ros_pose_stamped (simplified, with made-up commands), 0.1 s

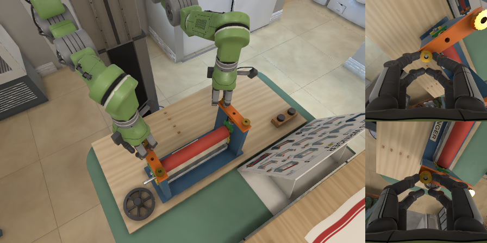R 532 -153 230, 0 0 -100, 92 40 0, 20, tips 18 -19 147, 18 18 147, -18 11 144, -18 -11 144. L 512 149 231, 0 0 -100, 80 -60 0, 19, tips 19 17 147, 18 -18 146, -18 -8 143, -18 7 143. Base. Camera 851 -181 800, -48 26 -83, 51 86 -3
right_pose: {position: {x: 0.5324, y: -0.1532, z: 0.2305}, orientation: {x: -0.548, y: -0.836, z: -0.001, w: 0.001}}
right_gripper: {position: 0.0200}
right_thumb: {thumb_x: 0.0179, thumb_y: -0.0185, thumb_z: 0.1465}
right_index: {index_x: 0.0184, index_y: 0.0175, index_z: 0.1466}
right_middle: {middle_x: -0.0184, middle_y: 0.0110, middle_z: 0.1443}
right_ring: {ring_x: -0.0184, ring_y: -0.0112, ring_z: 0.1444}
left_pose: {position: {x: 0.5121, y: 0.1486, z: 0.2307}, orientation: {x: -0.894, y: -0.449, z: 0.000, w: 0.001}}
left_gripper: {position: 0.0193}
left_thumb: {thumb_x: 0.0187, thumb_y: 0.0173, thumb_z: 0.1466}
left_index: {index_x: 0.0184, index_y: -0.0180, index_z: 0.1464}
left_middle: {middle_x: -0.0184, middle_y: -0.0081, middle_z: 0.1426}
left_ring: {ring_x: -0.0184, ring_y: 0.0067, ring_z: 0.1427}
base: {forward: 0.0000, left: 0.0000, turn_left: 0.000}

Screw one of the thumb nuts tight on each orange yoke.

right_pose: {position: {x: 0.5237, y: -0.1541, z: 0.2302}, orientation: {x: -0.744, y: -0.668, z: -0.001, w: 0.001}}
right_gripper: {position: 0.0050}
right_thumb: {thumb_x: 0.0189, thumb_y: -0.0100, thumb_z: 0.1440}
right_index: {index_x: 0.0184, index_y: 0.0070, index_z: 0.1431}
right_middle: {middle_x: -0.0184, middle_y: 0.0075, middle_z: 0.1428}
right_ring: {ring_x: -0.0184, ring_y: -0.0071, ring_z: 0.1429}
left_pose: {position: {x: 0.5072, y: 0.1562, z: 0.2310}, orientation: {x: -0.978, y: -0.207, z: 0.001, w: 0.001}}
left_gripper: {position: 0.0043}
left_thumb: {thumb_x: 0.0187, thumb_y: 0.0117, thumb_z: 0.1446}
left_index: {index_x: 0.0184, index_y: -0.0091, index_z: 0.1434}
left_middle: {middle_x: -0.0184, middle_y: -0.0116, middle_z: 0.1437}
left_ring: {ring_x: -0.0184, ring_y: 0.0103, ring_z: 0.1437}
base: {forward: 0.0001, left: 0.0001, turn_left: 0.000}
